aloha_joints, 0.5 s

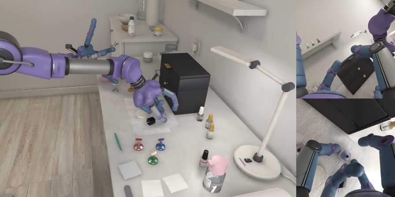R joints 52 1 26 -2 -55 135, 881 -329 26, 53 -22 -82, -39 -92 -1, 45, tips 0 -32 179, 55 0 179, 0 33 179, 26 0 113. L joints 31 -7 41 145 -78 -10, 759 -26 219, 50 -75 43, -85 -53 5, 44, tips 0 32 179, 143 0 160, 0 -31 179, -146 0 157. Camera 387 -989 608, 45 72 -53, 86 -50 6
[0.540, -0.120, 0.720, 2.533, -1.355, -0.178, 0.22, 0.000, 0.032, 0.179, 0.143, 0.000, 0.160, 0.000, -0.031, 0.179, -0.146, 0.000, 0.157, 0.914, 0.015, 0.458, -0.039, -0.951, 2.360, 0.23, 0.000, -0.032, 0.179, 0.055, 0.000, 0.179, 0.000, 0.033, 0.179, 0.026, 0.000, 0.113]

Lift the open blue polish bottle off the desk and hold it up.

[0.541, -0.119, 0.719, 2.534, -1.355, -0.177, 0.23, 0.000, 0.032, 0.179, 0.147, 0.000, 0.157, 0.000, -0.032, 0.179, -0.147, 0.000, 0.157, 0.917, 0.016, 0.449, -0.040, -0.945, 2.359, 0.13, 0.000, -0.020, 0.179, 0.055, 0.000, 0.179, 0.000, 0.025, 0.179, 0.026, 0.000, 0.113]
